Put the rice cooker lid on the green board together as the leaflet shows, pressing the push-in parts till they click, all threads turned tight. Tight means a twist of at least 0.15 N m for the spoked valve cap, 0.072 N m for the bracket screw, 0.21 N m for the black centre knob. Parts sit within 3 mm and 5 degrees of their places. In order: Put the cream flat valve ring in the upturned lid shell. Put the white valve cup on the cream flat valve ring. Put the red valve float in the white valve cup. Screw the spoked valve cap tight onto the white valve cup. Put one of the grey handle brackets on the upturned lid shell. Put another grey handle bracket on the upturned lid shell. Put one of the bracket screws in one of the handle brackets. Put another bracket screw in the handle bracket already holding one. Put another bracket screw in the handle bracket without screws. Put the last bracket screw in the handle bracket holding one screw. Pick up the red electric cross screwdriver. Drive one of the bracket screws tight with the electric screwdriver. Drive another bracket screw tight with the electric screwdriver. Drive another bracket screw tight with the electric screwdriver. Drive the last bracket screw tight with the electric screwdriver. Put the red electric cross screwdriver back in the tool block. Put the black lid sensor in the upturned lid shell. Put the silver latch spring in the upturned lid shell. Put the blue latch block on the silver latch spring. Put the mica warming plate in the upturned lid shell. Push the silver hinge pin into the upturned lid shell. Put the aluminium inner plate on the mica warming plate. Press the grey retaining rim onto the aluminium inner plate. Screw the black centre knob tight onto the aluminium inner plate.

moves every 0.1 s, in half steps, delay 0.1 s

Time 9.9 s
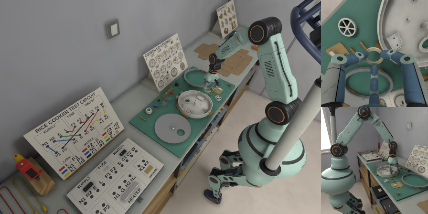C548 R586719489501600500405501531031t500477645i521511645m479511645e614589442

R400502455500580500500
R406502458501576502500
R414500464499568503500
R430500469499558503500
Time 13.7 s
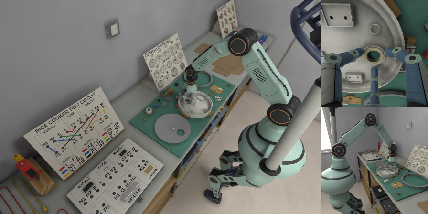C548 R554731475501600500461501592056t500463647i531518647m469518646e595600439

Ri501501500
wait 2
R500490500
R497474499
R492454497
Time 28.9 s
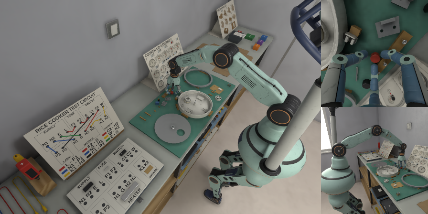C548 R528732494500600499421500561031t500476647i520512646m480511646e584623447

Rt500505500i496497500
Rt500505500i496497500m504498500
Rt500505500i496497500m504498500
Rt500505500i496498500m504498500
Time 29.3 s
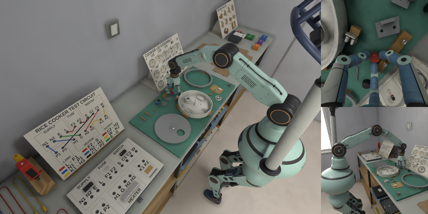C548 R528732494500600499421500561020t500483647i516509647m484509647e584623447

Rt500501500i499500500m501500500
Rt500503498i495497497m505497497
Rt500506497i491495495m509495495
Rt500509496i488493494m512493494
Rt500508496
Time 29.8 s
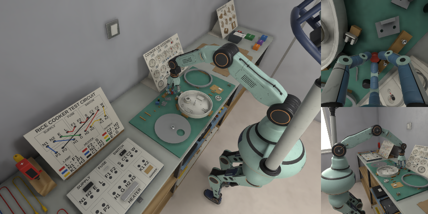C548 R528732494500600499421500561017t500485646i515508646m485508646e584623447

Ri490494495m510495495
Rt500504498i494497497m506497497
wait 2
R500490500
R502478499
R504456498
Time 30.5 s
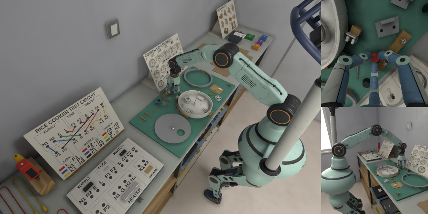C548 R528730493500600499421500561013t500486645i513507646m487507645e585621446

R506442495500504500500t500503499i494497498m505497498
R523446484500514500500t500503499i496498498m504498498
R544462468499524498500t500500502i501501503m499501503
R563482456499534498500t500500502i501501503
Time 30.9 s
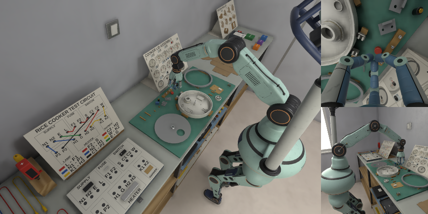C548 R533719490500600500427500569003t500490644i508505644m492505643e589610442

R574494448500542500500t500501502m499501503
R573498449500542500500t500503501i498498501m502499501
R552500462499532498500t500504500i496498500m504498500
R524500481t500505500i496497500m504497500
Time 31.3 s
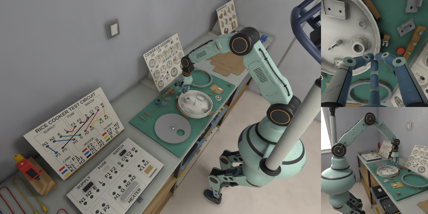C548 R548718479499600500451500587002t500492647i507504647m492505647e597597437

Rt500504500i496497500m504497500
Rt500501499i499499499m501499499
R500500500500500500500t500505498i494496497m506496497
R496498502500498500500t500506497i493496496
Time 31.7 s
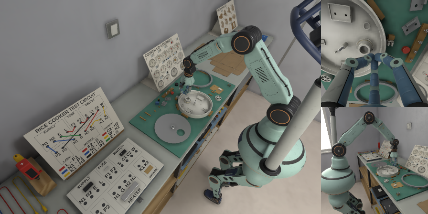C548 R548718479500600500451500587000t500493647i507504647m493504647e597597437

R488496508500494500500
R473498518500486500500t500502499i497498498m503498498
R461498529500476500500t500493499i505503499m495503499
R446498539500468500500t500485499i513507499m488507499
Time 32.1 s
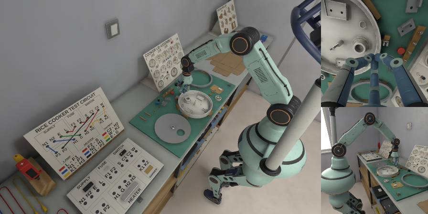C548 R543718483500600500442500581001t500492647i507504647m492504647e595600439

R434500547500462500500t500484500i514508500m486508500
R435510545500464500500
R447522537500470500500t500495500
R467528524501480502500m498501500
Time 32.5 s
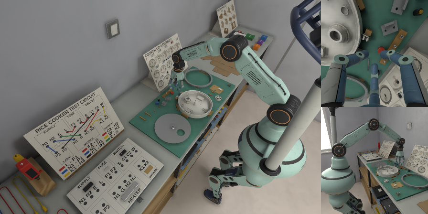C548 R530720492501600499423501564031t500476647i520512647m479512647e588614444

R488528511
R497520504
hold
hold
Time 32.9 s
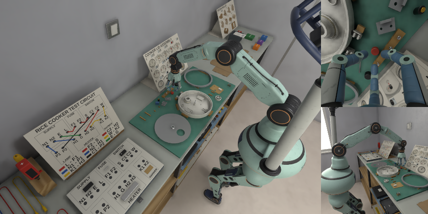C548 R528724493500600499421500561032t500476646i521512647m479512646e586618445

hold
R500508500
R501520502502498499500
R501528502
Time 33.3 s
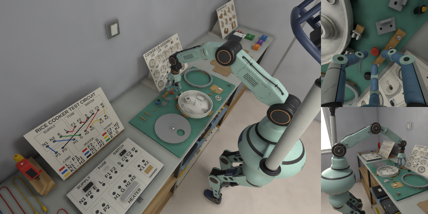C548 R528726494500600500420500560033t500476646i521512647m479512646e586619445

R500532500
R500530500
R500522500
R500512500
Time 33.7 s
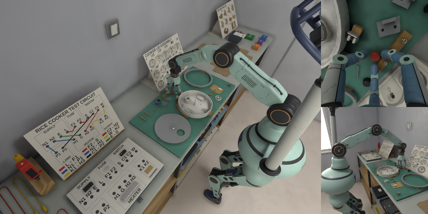C548 R528732494500600500420500560033t500476646i521512647m479512646e584623446

hold
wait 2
Rt500505500i495497500m504498500
hold
Ri495497500m504498500
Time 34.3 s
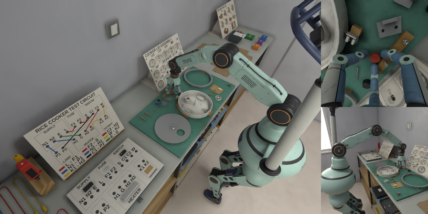C548 R528733494500600500420500560026t500479646i518511647m481511647e584623446

Rt500505500i495497499m504497500
Ri495497499m504497500
Rt500505500i495497500m504497500
Rt500502499i496498498m504498498
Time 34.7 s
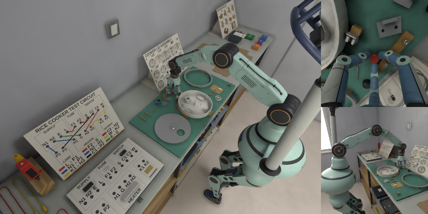C548 R528733494500600500420500560020t500482647i515509647m484509647e584623446

Rt500505497i492495496m508496496
Rt500508495i488493493m512494493
Rm511494494
Ri489494494
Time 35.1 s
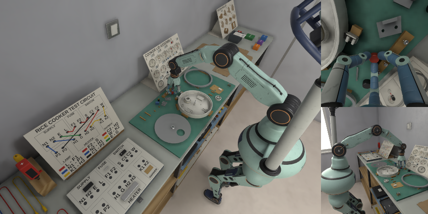C548 R528733494500600500420500560018t500483646i514508647m485509646e584623446

hold
hold
R500490500
R500476500
R503456496499502498500
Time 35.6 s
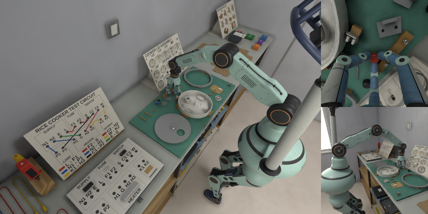C548 R528730494500600500420500560018t500483646i514508647m485508646e585621446

R508442494499504498500
R525446483500514500500
R544464468500526500500
R560482455500534500500
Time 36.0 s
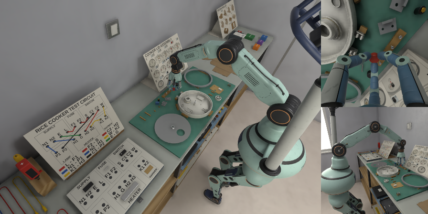C548 R533720490500600500427500569018t500483646i514508647m485508646e589610442

R573494449500540500500
R574498448499540498500
R567500452499538498500
R552508462499530498500
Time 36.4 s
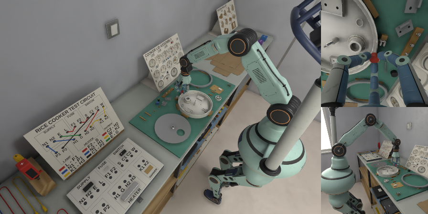C548 R549719479500600501450500587018t500483646i514508647m485508646e597597437

R539514471499522498500
R521518484500512500500
R510518493500506500500
R504514498
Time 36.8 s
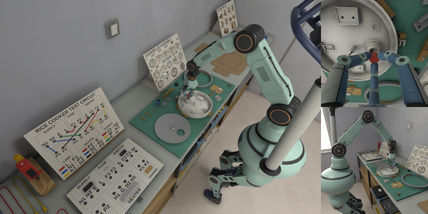C548 R555722475500600501461500592018t500483646i514508647m485508646e598595436

hold
hold
R500500500
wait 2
R497504499
R496506500
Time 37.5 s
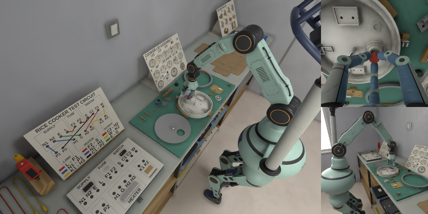C548 R555723475501600500461500592018t500483646i514508647m485508646e598595436

R496508500
R497508499
hold
hold
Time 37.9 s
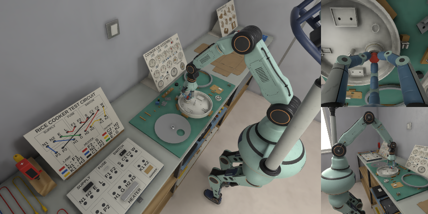C548 R554725475501600500461500592018t500483646i514508647m485508646e597597437

hold
R500502500502500499500
R503502501
R503504501503500501500
R500504500
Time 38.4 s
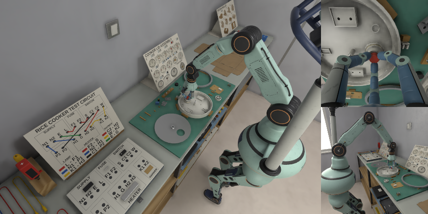C548 R554725475501600501461499592018t500483646i514508647m485508646e597596436

R500504500500500500500
hold
R500500500
hold
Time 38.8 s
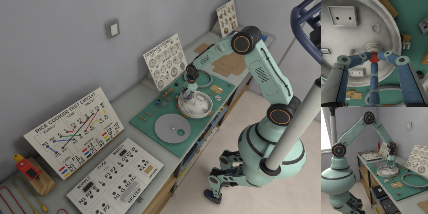C548 R554726475501600502461499592018t500483646i514508646m485508646e597597437

Rt500505498i492496496m508496496
Rt500502500i497498499m503499499
Rt500499500i501500500m499501500
Rt500497500i503502500m497502500
Rt500495500i505503500m496502500
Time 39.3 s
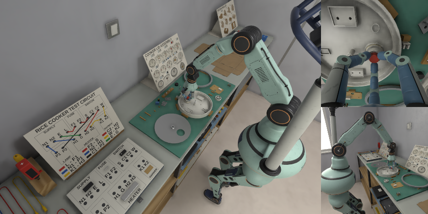C548 R554726475501600502461499592021t500481646i515508647m483509647e597597437

Rt500493500i508505500m494504500
Rt500495500i506504500m496503500
hold
Ri501501500
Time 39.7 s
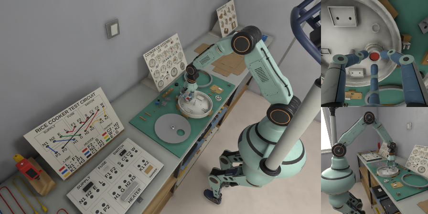C548 R554726475501600502461499592035t500475646i522513647m478513647e597597437

hold
hold
R500488500
R503476501500498500500
R510464502500490500500
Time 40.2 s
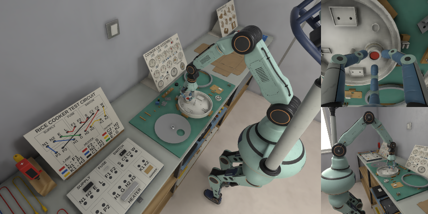C548 R555723475501600502460499592035t500475646i522513647m478513647e598595436

R519460502500480500500t500494500i505503500m495503500
R533472503499466498500t500488500i510506500m490506500
R547490507499454498500
R556500509499442498500
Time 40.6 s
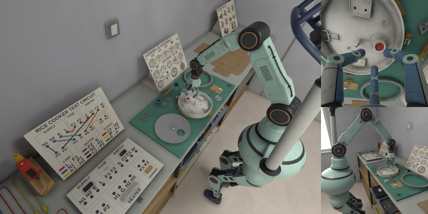C548 R563718476500600502435499576055t500464646i531518647m470518647e603590434

R565500509499432498500
R572500512499424498500
R579500513499418498500
R581500512499416498500
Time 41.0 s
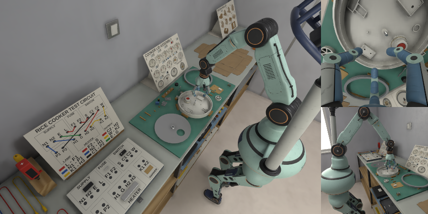C548 R577718478500600501406500535058t500463646i532519647m468519647e610586435

R581500512499416498500
R581500512499416498500
R580500511499416498500
R575500511499420498500
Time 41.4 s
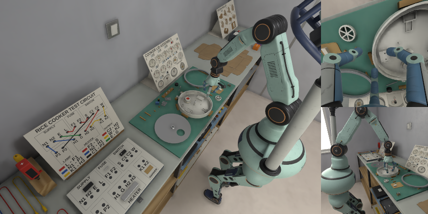C548 R597718481500600500407500464059t500463646i532519647m468519647e618583437

R569500512499426498500
R559500510499436498500
R551502507501448497500
R539514505502460499500
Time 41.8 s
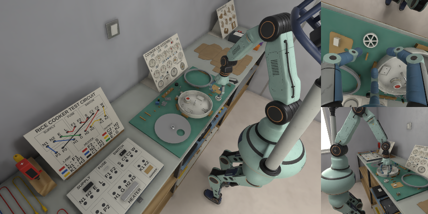C548 R610718483500600500431500427059t500463646i532519647m468519647e624582438

R526526502500470500500
R515530503499484498500
R505526502
R500514500
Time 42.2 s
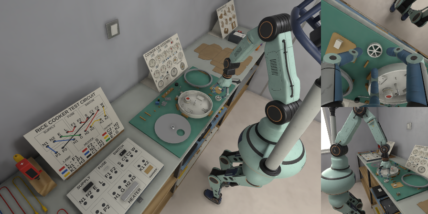C548 R612724484500600500439500421059t500463646i532519647m468519647e624585443

hold
hold
R498510501500498500500
R497520499
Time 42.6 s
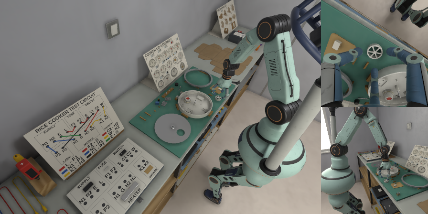C548 R612725483500600500440500420059t500463646i532519647m468519647e624586444

R497528499
R498532501
R500530500
R500524500
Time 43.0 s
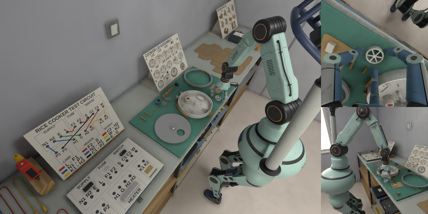C548 R612731484500600500440500420059t500463646i532519647m468519647e622590448

hold
R500504500
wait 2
Rt500505500i496497500m504497500
hold
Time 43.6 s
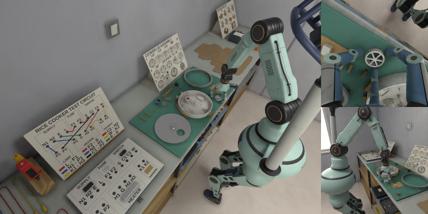C548 R612733483500600500440500420057t500464646i532519647m468518647e621591449

Ri496497500m504497500
Rt500505500i496498500m504498500
Ri496498500m504498500
Rt500505500i496498500m504498500
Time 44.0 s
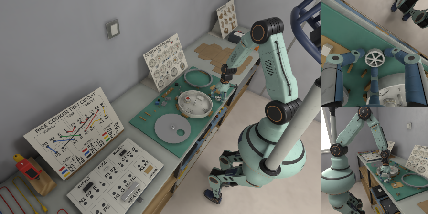C548 R612733483500600500440500420046t500469646i527516647m473515647e622591449

Rt500505500i496498500m504498500
Ri496497500m504498500
Rt500501499i498499499m502499499
Rt500505498i492496497m508496497
Rt500509496i487493494m513493494
Rt500511496i486492494m514492494
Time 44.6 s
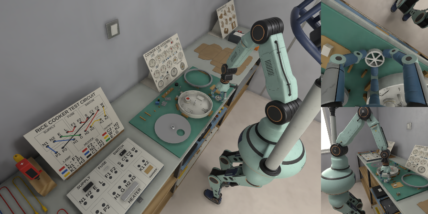C548 R612733483500600500440500420038t500474646i524514646m477514646e622591449

hold
hold
R500488500
R500472500
R497450499500498500500
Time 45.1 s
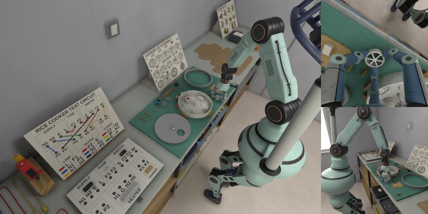C548 R612729483500600500440500420037t500474646i524513646m477513646e622589447

R489438497500494500500
R468450494500480500500
R442468492498464501500
R419488488498452501500
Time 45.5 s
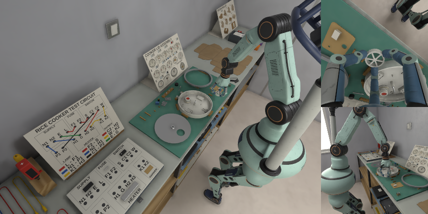C548 R603719482500600500457500410037t500474646i524513646m477513646e622583439

R407496485500442500500
R394500483500434500500
R387500482501432502500
R388500484501432502500
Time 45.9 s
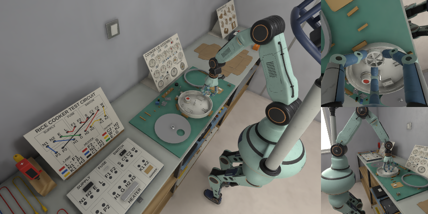C548 R582719478500600500499500400037t500474646i524513646m477513646e612586436

R397500484498436501500
R409500486498444501500
R422502489501452502500
R438506489501460502500
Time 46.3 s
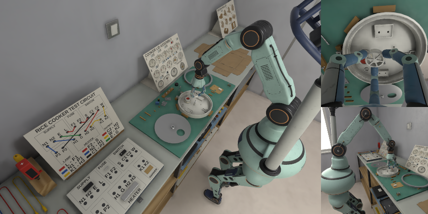C548 R560719475500600500546500411037t500474646i524513646m477513646e603591435

R455512492501472502500
R471518497499484503500
R488520499498492501500
R497514499
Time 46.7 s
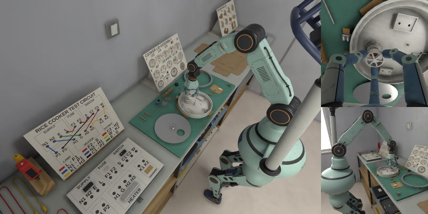C548 R555723474500600500555500417037t500474646i524513646m477513646e598595436

R500508500501500502500
hold
hold
hold
